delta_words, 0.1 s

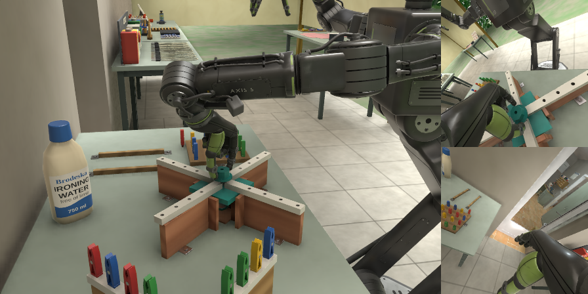R 175 82 1443, 0 100 0, -100 0 1, 96, tips 15 -12 123, 21 106 124, 4 106 125, -13 107 122, -28 104 102. L 3 352 748, 0 100 -1, -57 -1 -82, 25, tips 15 -19 124, 15 -75 126, 6 -43 73, -10 -40 65, -22 -39 58. Base. Camera 464, 0 38 93, 100 0 0

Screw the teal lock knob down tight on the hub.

R up 1 near 1 tipaway 0t500500500 L right 1 up 1 near 1 ccw 26 open 1t500500500i500500500m500500500r500500501l501500502 B500500500
